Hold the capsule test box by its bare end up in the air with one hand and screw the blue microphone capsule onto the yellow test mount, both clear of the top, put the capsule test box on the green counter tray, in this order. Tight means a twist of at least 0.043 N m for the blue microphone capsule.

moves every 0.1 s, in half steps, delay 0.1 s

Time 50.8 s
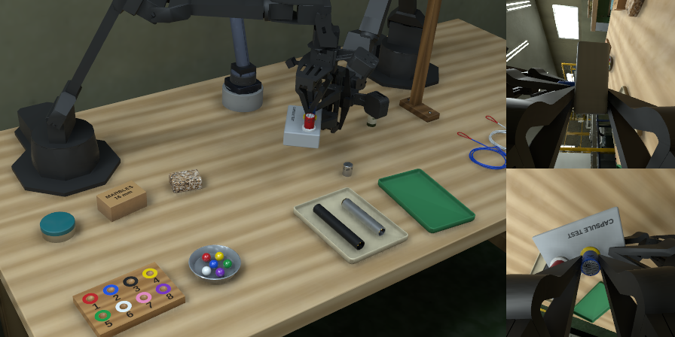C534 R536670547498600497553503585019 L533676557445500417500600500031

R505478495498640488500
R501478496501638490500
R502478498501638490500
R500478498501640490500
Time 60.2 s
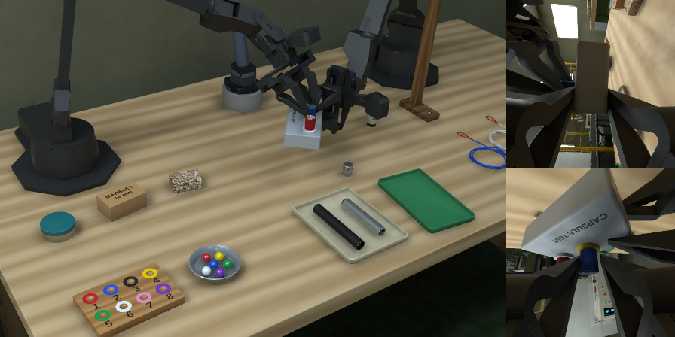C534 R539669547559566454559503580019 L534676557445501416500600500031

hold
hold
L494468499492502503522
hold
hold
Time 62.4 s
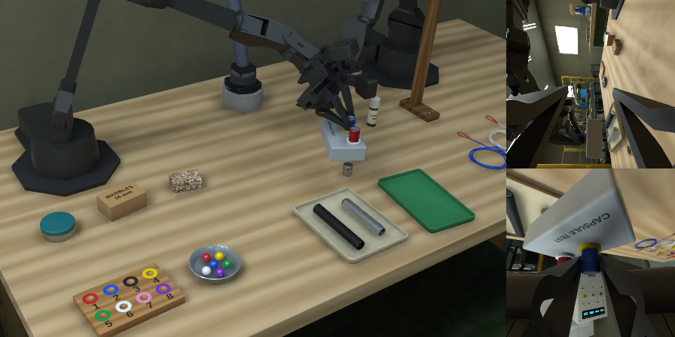C534 R563674542568567469536506593019 L529675583434501425500600501053

R625504474501468494500 L498474502
R620506474503472493500
R610504476503476493500
R600502477503478493500
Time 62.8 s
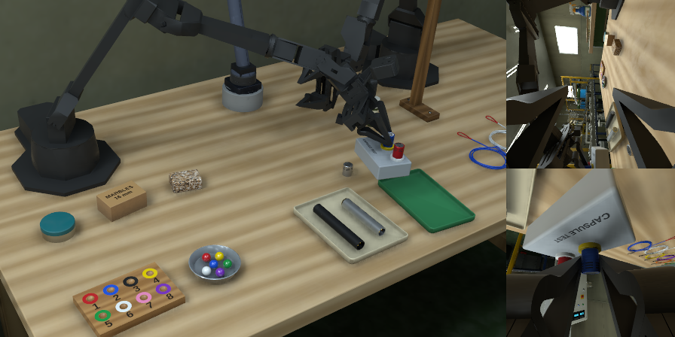C534 R581680537571568481519508598019 L529675583434501425500600501053

R586500479503482493500
R574496483503484493500
R563490487503486493500
R551484492
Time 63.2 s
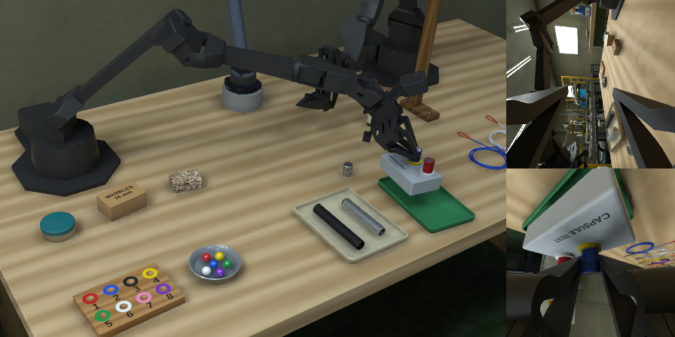C534 R593686534572569489508507599019 L529675583434501425500600501053

R538476494501492492500
R524470498501496492500
hold
hold
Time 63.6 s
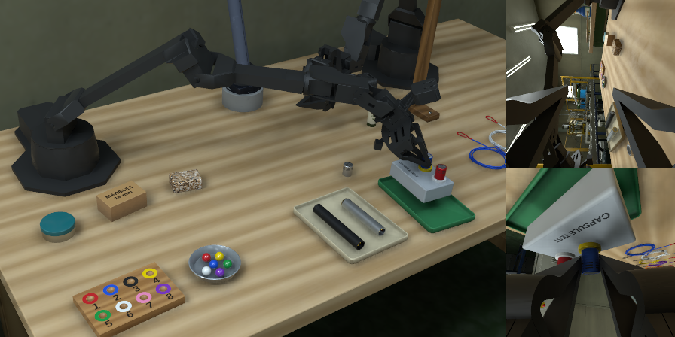C534 R596688534572569492505506600019 L529675583434501425500600501053

hold
R506462497501500490500
R502470498501502490500
R499496496501502492500
R501510496499502494500
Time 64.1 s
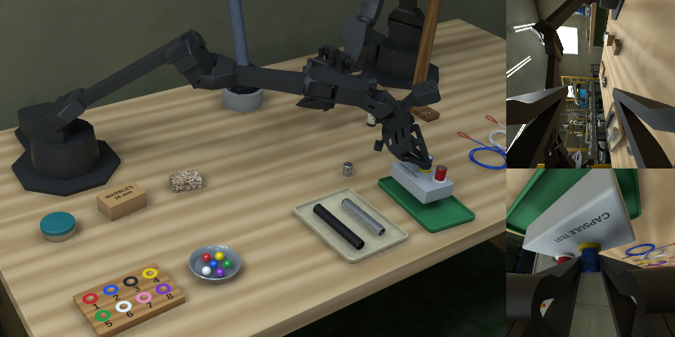C534 R596691534572569492506505600019 L529675583434501425500600501053

R504504497499500492500
R506498497
hold
R502492498
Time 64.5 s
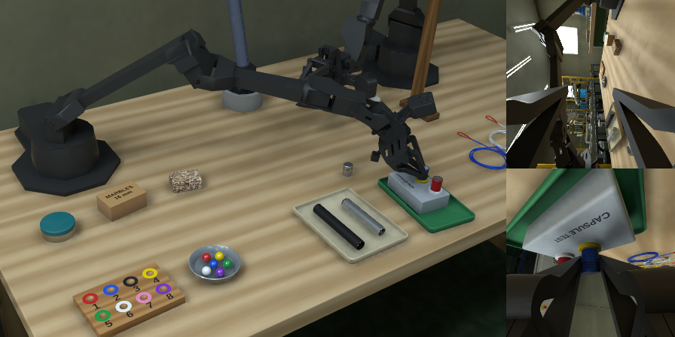C534 R596695534573568492506506600019 L529675583434501425500600501053

hold
hold
R500492498500500500514
hold
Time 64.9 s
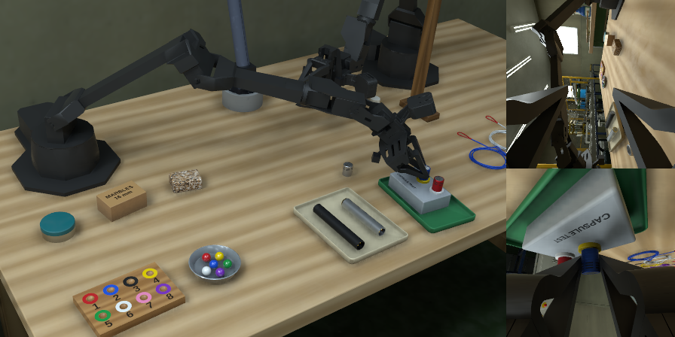C534 R596695534574567492506506600019 L529675583434501425500600501053

hold
hold
hold
hold
R494470499499500496500
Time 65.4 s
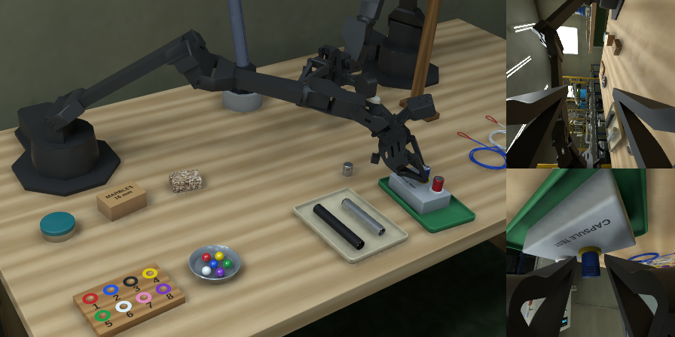C534 R596696534573568492506506600033 L529675583434501425500600501053

R480446501499500494500
R468414501
R462392502
R464372499
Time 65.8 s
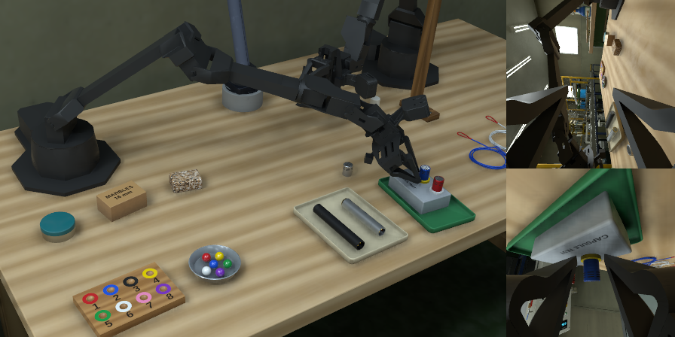C534 R590695535571570492505506600033 L529675583434501425500600501053

R466370501501500490500
R469380498
R471390498
R477400495
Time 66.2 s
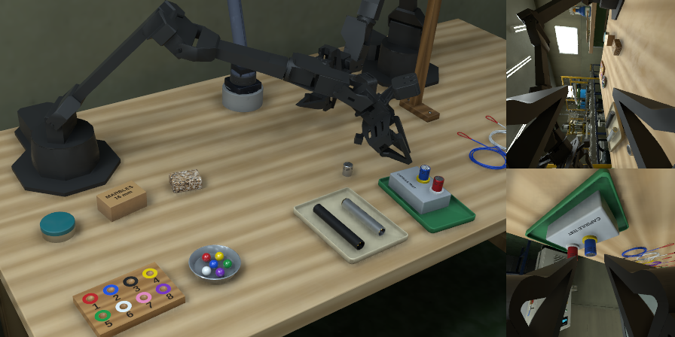C534 R585684535571570493505505600033 L529675583434501425500600501053

R483410494
R489420496
hold
hold
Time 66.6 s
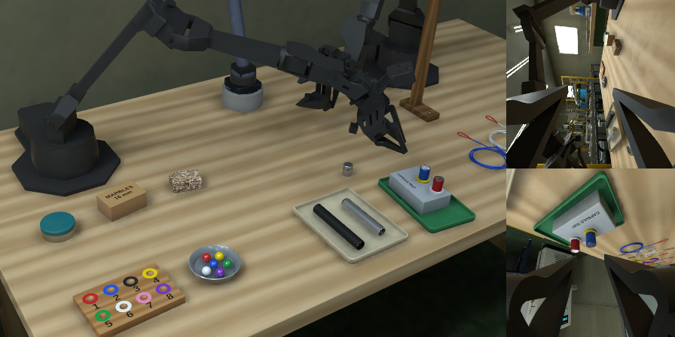C534 R583679535571570493505505600033 L529675583434501425500600501053

hold
hold
hold
hold
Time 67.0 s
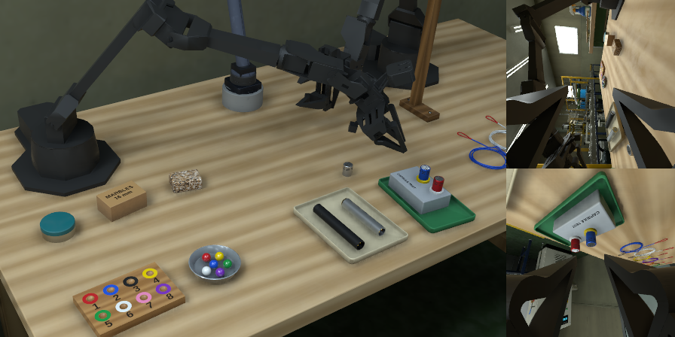C534 R582679535571570493505505600033 L529675583434501425500600501053

hold
hold
hold
hold
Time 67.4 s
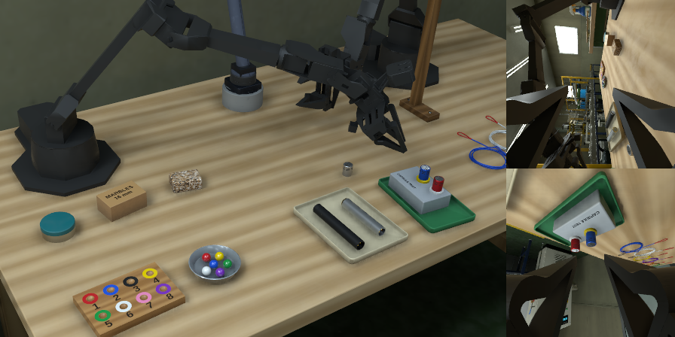C534 R582679535571570493505505600033 L529675583434501425500600501053

done
